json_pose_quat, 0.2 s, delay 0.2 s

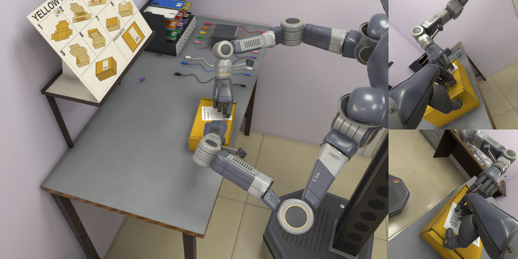R 510 63 64, 0 2 -100, -45 89 2, 29, tips 18 16 107, 16 75 107, 6 44 75, -10 41 66, -22 39 59. L 473 208 71, 10 -41 -91, -19 89 -42, 40, tips 15 -18 125, 21 -72 125, 4 -73 126, -12 -73 121, -28 -75 109. Base. Camera 184 1000 1005, 31 -62 -73, -90 -43 -2
{"right": {"position": [0.510, 0.063, 0.064], "rotation": [0.002, -0.232, 0.973, 0.009], "gripper": 0.029, "thumb": [0.018, 0.016, 0.107], "index": [0.016, 0.075, 0.107], "middle": [0.006, 0.044, 0.075], "ring": [-0.010, 0.041, 0.066], "little": [-0.022, 0.039, 0.059]}, "left": {"position": [0.473, 0.208, 0.071], "rotation": [0.027, -0.102, 0.972, -0.212], "gripper": 0.040, "thumb": [0.015, -0.018, 0.125], "index": [0.021, -0.072, 0.125], "middle": [0.004, -0.073, 0.126], "ring": [-0.012, -0.073, 0.121], "little": [-0.028, -0.075, 0.109]}, "base": [0.000, 0.000, 0.000]}

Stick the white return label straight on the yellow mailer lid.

{"right": {"position": [0.505, 0.070, 0.063], "rotation": [-0.003, -0.238, 0.971, 0.019], "gripper": 0.013, "thumb": [0.017, 0.027, 0.104], "ring": [-0.010, 0.041, 0.065], "little": [-0.021, 0.039, 0.059]}, "left": {"position": [0.474, 0.204, 0.065], "rotation": [0.022, -0.100, 0.971, -0.215], "gripper": 0.024, "thumb": [0.017, -0.047, 0.118], "middle": [0.003, -0.073, 0.127]}}
